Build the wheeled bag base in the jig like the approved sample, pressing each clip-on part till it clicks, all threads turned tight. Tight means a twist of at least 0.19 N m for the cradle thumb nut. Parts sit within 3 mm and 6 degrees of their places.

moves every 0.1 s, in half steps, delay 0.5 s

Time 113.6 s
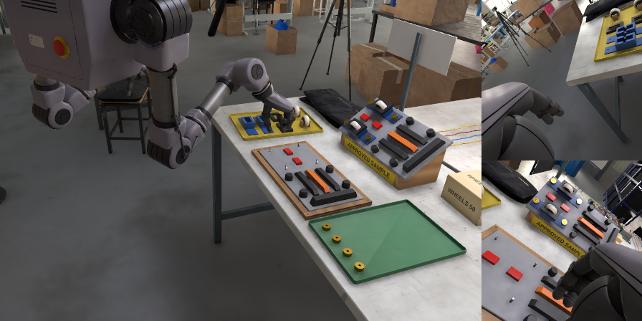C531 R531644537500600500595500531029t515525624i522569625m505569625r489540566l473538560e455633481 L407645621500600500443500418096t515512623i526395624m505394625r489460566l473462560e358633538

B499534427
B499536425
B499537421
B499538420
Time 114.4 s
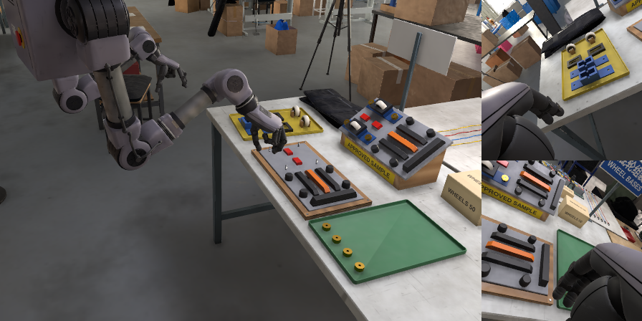C531 R520644502500600500600500492029t515525624i522569625m505569625r489540566l473538560e430633480 L438645628500600500416500446096t515512623i526395624m505394625r489460566l473462560e360633569

B499539416
B499540416
B499540416
B499539418
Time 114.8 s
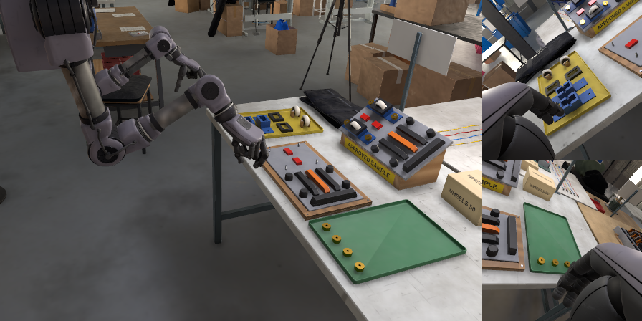C531 R506644484500600501595500467029t515525624i522569625m505569625r489540566l473538560e413633484 L458645626500600500405500468096t515512623i526395624m505394625r489460566l473462560e368633588

B499536423
B499535424
B499534427
B499532432
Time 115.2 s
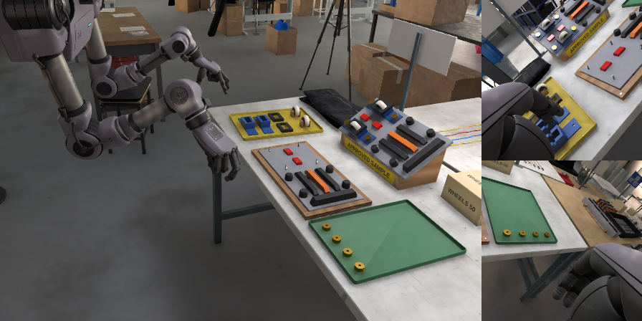C531 R488644468500600500583500445029t515525624i522569625m505569625r489540566l473538560e398633493 L477645618500600500400500493096t515512623i526395624m505394625r489460566l473462560e380633604

B499530436
B499529439
B499527444
B499524449
